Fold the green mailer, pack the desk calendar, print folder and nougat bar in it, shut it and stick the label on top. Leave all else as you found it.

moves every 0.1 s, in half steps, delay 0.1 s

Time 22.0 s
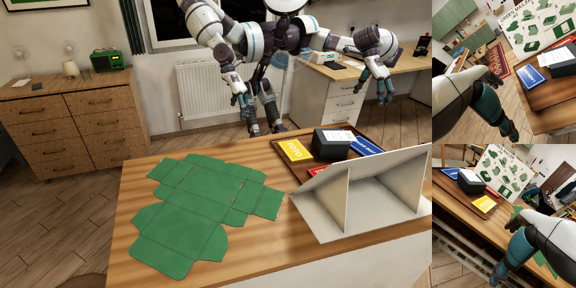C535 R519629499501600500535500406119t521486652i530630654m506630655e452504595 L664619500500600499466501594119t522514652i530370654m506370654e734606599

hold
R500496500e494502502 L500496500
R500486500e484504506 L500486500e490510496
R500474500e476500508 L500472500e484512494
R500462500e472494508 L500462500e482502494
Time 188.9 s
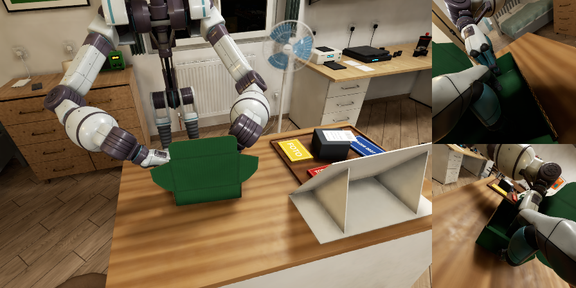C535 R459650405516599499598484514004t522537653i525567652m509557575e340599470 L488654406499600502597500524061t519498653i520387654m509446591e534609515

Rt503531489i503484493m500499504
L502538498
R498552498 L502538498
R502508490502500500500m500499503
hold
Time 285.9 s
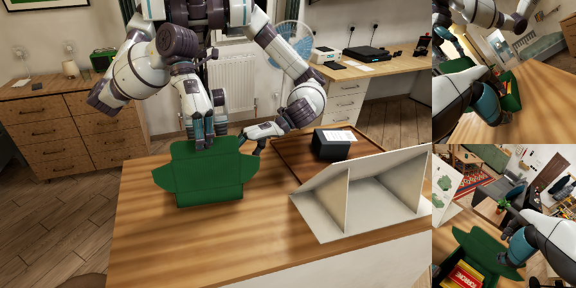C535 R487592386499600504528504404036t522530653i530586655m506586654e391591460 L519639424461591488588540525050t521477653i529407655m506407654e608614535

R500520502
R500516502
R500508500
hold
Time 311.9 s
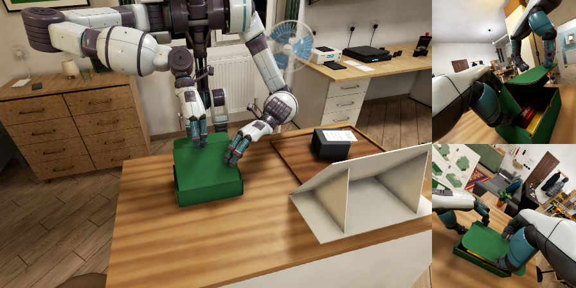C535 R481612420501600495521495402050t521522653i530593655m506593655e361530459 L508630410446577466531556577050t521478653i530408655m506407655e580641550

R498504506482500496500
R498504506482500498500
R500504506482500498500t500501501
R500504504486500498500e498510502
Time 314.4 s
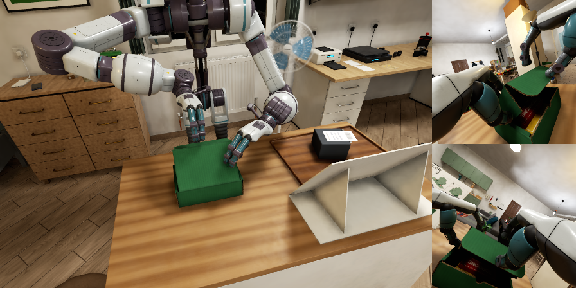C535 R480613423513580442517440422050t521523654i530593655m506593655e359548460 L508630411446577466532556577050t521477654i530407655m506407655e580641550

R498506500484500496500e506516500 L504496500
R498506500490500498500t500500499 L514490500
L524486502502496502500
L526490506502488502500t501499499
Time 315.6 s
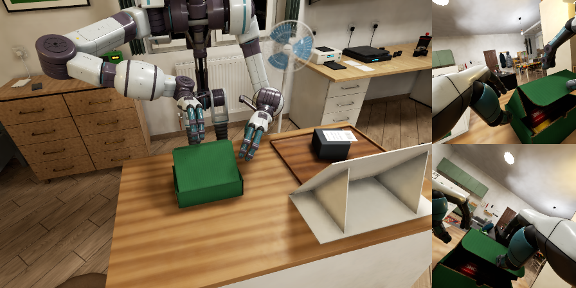C535 R480614423515574434516432428049t521523653i530593655m506593655e360551461 L518627415458576451494552585050t521477653i530407655m506407655e557652565

L514496512504464502500e442512519
L506502508506468502500e454510511
L490512504508474502500e462506501
L470516498510482502500e468504490
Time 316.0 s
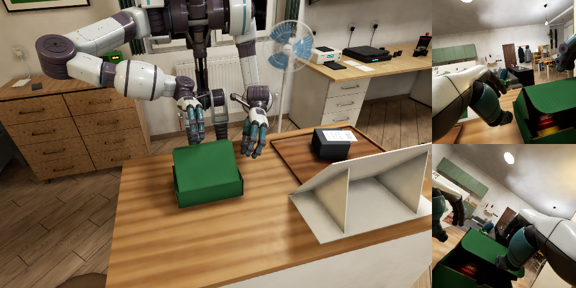C535 R480614423514574434516432428050t521523653i530593655m506593655e360551460 L521627418469577445472548583050t521477653i530407655m506407655e545655569

L462524493510486500500e482502486
Rt501499501 L472534496e512498494
Rt501499501 L488530498504496500500e530496502
L498518500502500500500
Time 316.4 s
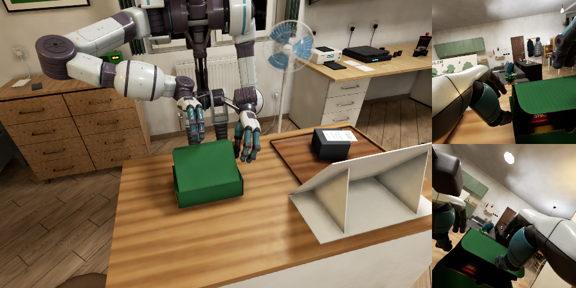C535 R480614423515574434516433428051t522522653i530593655m506593655e360551460 L515632417474580446462543582050t521477653i530407655m506407655e542655567

hold
hold
Rt501500500
L500506498t498503500
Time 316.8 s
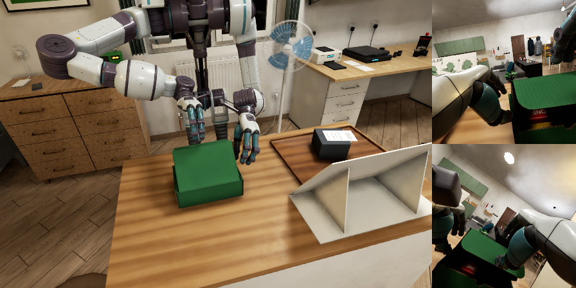C535 R480614423514574434516432428051t522522654i530593655m506593655e360551461 L515634417474581447462542582048t523475653i530407655m506407655e546655568

Rt500500499 L500510498
L500512498t498504500
Rt499500500
L500512496t497505500
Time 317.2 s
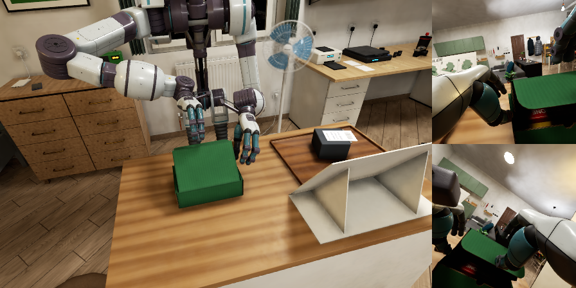C535 R480614423515574434516432428051t522522653i530593655m506593655e360551461 L515634417474581447462542583047t523474653i530407655m506407655e546655568

Lt496506501
Lt496507501
Rt499500500
Lt495508501
R500506496496500500500
R498522498492500498500 L498514496t494509500
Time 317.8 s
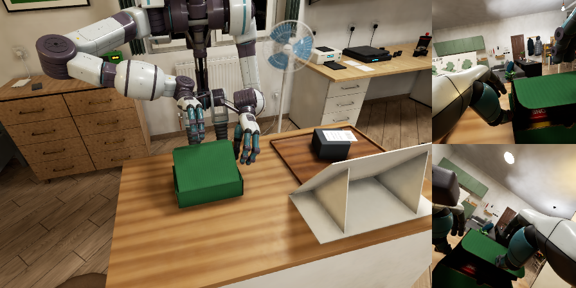C535 R480614424515574434516432428050t522522653i530593655m506593655e360551461 L515634417473581447462542583047t523474653i530407655m506407655e546655568

R496536494490500498500t499500500 Lt494510500
R498540484t499500500e510526498
R502536470496502500500e514514494 Lt493511501
R505528464e514508494 Lt493512501
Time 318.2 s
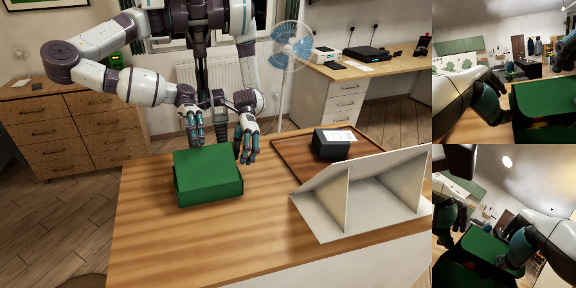C535 R480621421515570430514429431050t522523653i530593655m506593655e362557460 L515634418473581447462542583047t523474653i530407655m506407655e546655568

R505520466498500500500t498500500e508506496
R502512480 Lt493512500
hold
Lt492513500
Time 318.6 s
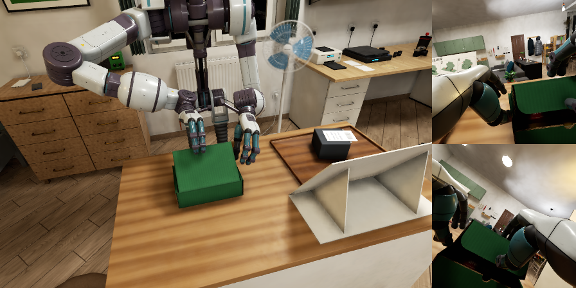C535 R481623418515570430514429431050t521523653i530593655m506593655e363558460 L515634417473581447462542583048t523475653i530407655m506407655e546655568

L500512496t492514500
R500502494502500500500
R500506494506500502500 L500514498t492514500
R500512494510498502500
R498516494514498504500 Lt492514500
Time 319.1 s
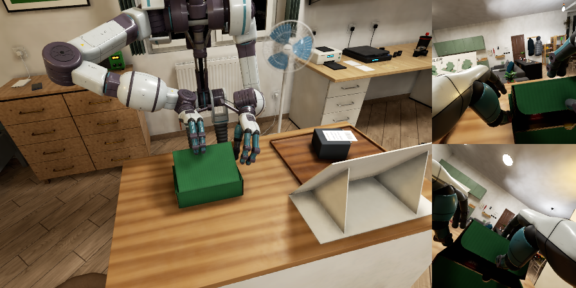C535 R481624417515572432515431429050t521523653i530593655m506593655e362557460 L515634417473580447462542582049t522476653i530407655m506407655e546655568

R498518492518500504500
R500516492518500504500e498482498
R500516492518498504500t501500500e498480498 Lt491515500
R500514492518498502500m500499500e498480498
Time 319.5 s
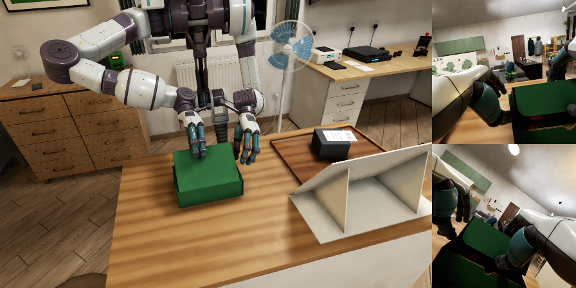C535 R480628417513580442518440422051t521522653i530594655m506594655e362554460 L515634417473580447462542582049t522476653i530407655m506407655e545655568

R500516492520500502500i500499500
R500512492520500504500
R502510492518500504500i500499500m500499500
R502510494518500504500t500506500i500497500 Lt491516501
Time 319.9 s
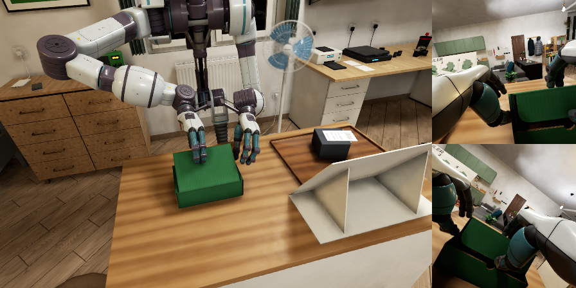C535 R480630416511587452519450415054t521520653i530594655m506594655e361551459 L515634417473580447462542582049t522476653i530407655m506407655e545655568

R502510496520500504500t501508499i500496499m500498499
R502506496520500504500e504476496 Lt491516500
R502504498520500502500m500497500 L498516498
R502500500520500504500t500505499i500498500m500497500 L498514498t491517499
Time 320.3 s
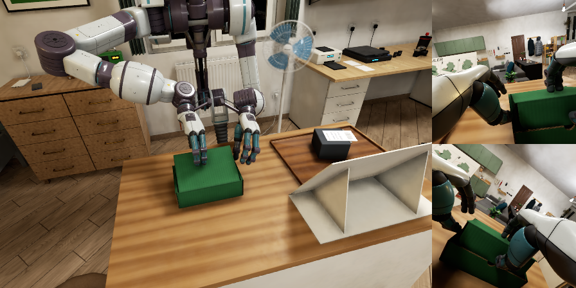C535 R480632417508593464521464409050t522523653i530592654m506594654e362546459 L515633417473580447462542582049t522476654i530407655m506407655e545655567

R502498502522500504500m500498500 Lt491516499
R502496502522500504500
R502496504522500504500t500503500e506470494
R502496504520500504500t500501500i500499500 Lt491516499
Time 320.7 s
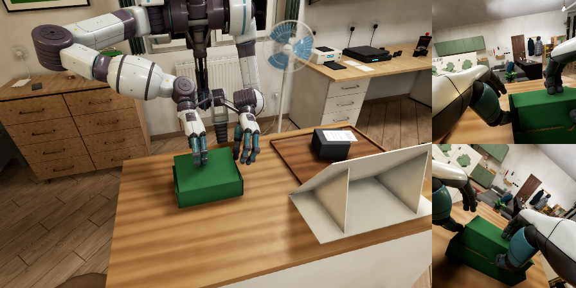C535 R480631417505597477521476405048t522526652i530592654m505596655e362543458 L515633417473580447462542582050t521477653i530407655m506407655e545655567

R502496504520500504500t500496501i500502501m500498500
R500496504522500502500m500497500 L500512500
R500500506522500502500i500501500 Lt492516500
R498504506520500504500m501496500
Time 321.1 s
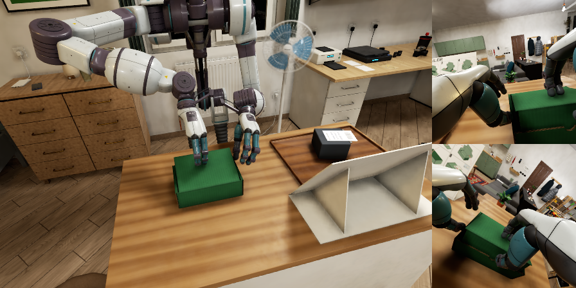C535 R481630419502600491522490403050t522524653i530593655m505596655e363538457 L515633417473580447462542582051t520478653i530407655m506407655e545655567

R500508508518500504500m501496500e510482494
R498512512518500504500
R498516514516500504500m500496499 L498514500t493514500
R496524512512500502500
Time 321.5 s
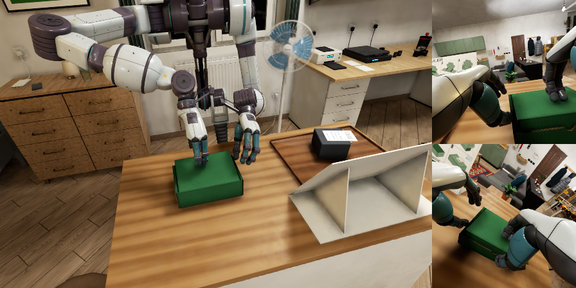C535 R480632422499600504522504403050t521523653i530593655m506594655e365534457 L515633417474580447462542582051t520479653i530407655m506407655e545655567

R498524508510502502500 Lt494513500
R498516504m500501500
R500506500502500500500i500498500m500502501
Lt495513500
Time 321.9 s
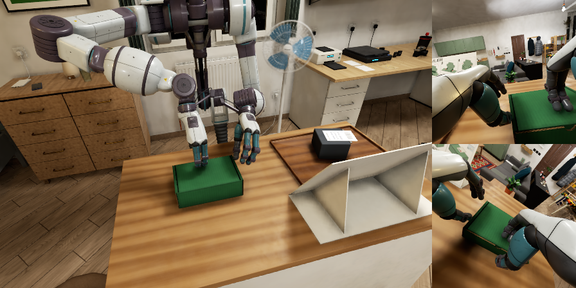C535 R480635424498599510521511403049t521523653i530594655m506591654e366536456 L515633417473580447462542582051t520478653i530407655m506407655e546655567

hold
Ri500498500m500501500 Lt495512500
R500506500
R500508500
R500508500 Lt496512500
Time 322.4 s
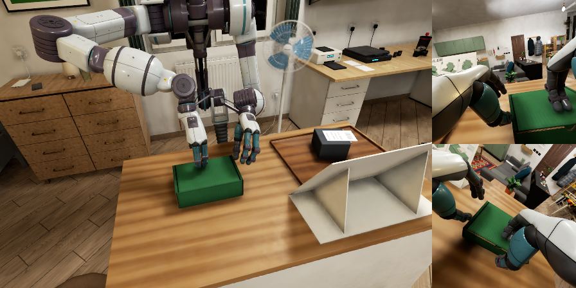C535 R480635424498599510522510403050t521523653i530593655m506593655e366536456 L515633417474580447462542582051t520478653i530407655m506407655e546655567

R500508500 Lt496511500
hold
R500506500
hold
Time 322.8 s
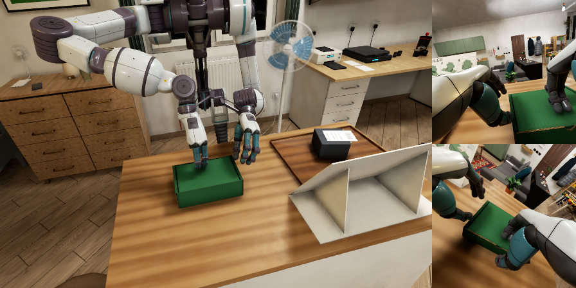C535 R480636424498599510522510403050t521523653i530593655m506593655e366537456 L515633417474580447462542582051t521478653i530407655m506407655e546655567

hold
R500488500 L502498500t497507500i500502500m500501500e522496496
R496472498500498500500 L504484500t499499500i500506500m500505500e532492487
R484462492496496500500 L510472500502506494500t501495500i500506500e540488477
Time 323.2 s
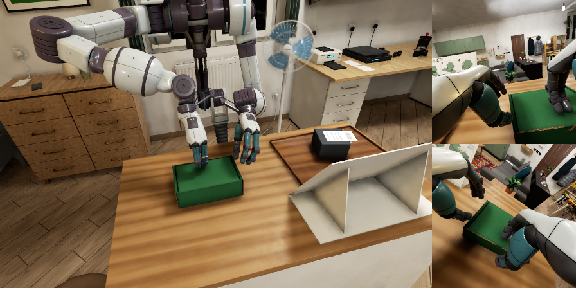C535 R479635424498599510522511403049t521523653i530592655m506593655e366536456 L516633417474581447462542583053t519481653i530408655m506407655e547655567

R466464489494494498500i500501500 L514468504508510488500t502489500i500505500m500505500e551482465
R440466485490490496500 L520470506512516482500t502494500m500504500
R422464481486486496500 L522472504516520478500t501495500
R408462477484484494500e399486576 L522474504518522476500t500498500i500502500m500501500
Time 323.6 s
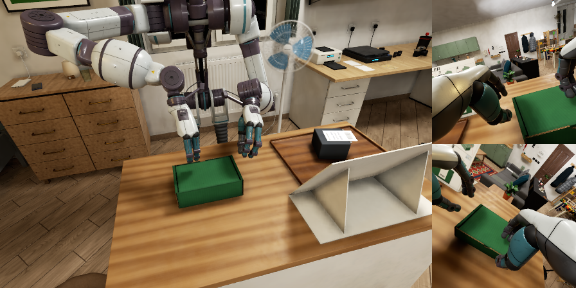C535 R471626421499600504528504404050t522523653i530593655m506593655e357532462 L519626418478586454473540588038t521472653i530414655m506414655e558651560

R404464478484482494500e397488586 L522472504520524476500t500494499i500505499m500502499
R398470488484484494500e396498598 L524472506520524476500t500499500i500500499m499500500
R396478500484486494500e398508608 L526470506520524478500i500498500
R392486510486488492500e402514618 L524472506518522478500t500501500m500499500
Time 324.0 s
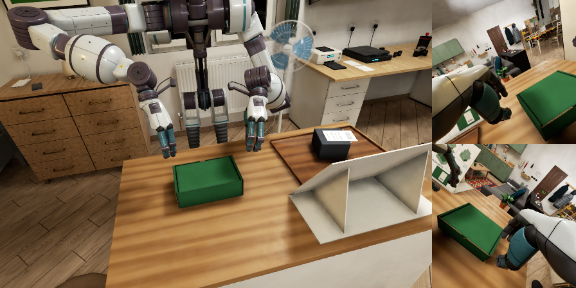C535 R450619417503600492539491408050t522523653i530593655m506593655e335530479 L524621420487594469494531595033t521469653i530417654m506415654e574643548

R394492520486490492500e410520625 L522474506518520478500
R392498524488492492500e422526629 L516482504516516482500
R394496522488492492500e430524633 L512484502510512488500
R394500522488490494500e440526635 L506494502
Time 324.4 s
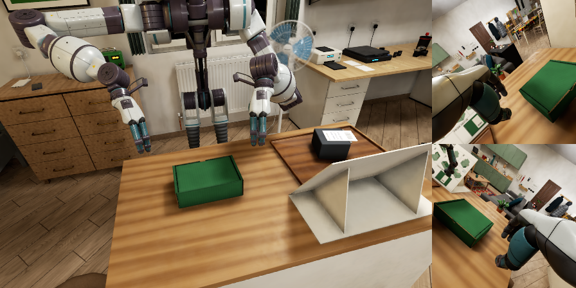C535 R428616420510598482545480413050t522523653i530593655m506593655e316534505 L529616421498598481510519598034t521469653i530415655m506414654e585634537

R394500522488490494500e450526633
R398496522488492494500
R404498520490492492500 L500504500502500500500
R424498515492494494500
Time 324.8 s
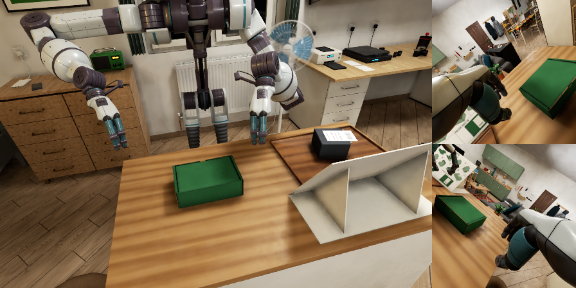C535 R403616424516595474550469419050t522523653i530593655m506593655e304541539 L529615422498598482512518598034t521469653i530415655m506414654e586632535

R448498507494496496500
R474502504
hold
L502502500
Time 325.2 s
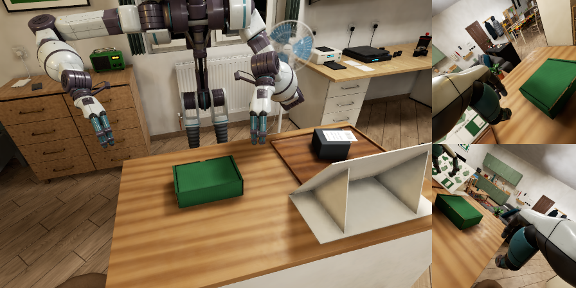C535 R396615425519594471551466421050t522523653i530593655m506593655e303542548 L529615422498598482512518598034t521469653i530415655m506414654e586632535

hold
hold
hold
R500502502 L498500500
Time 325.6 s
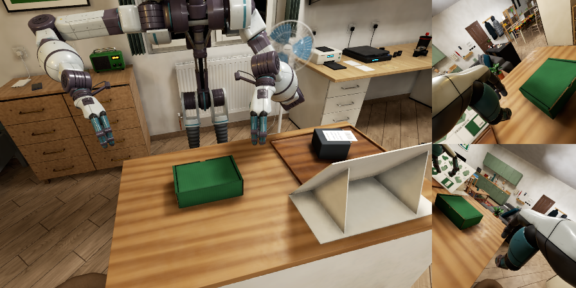C535 R396615425518594471551466421050t522523653i530593655m506593655e303542547 L530615422498598482512518598034t521469653i530415655m506414654e586632535

R502502502
hold
L500502502
hold
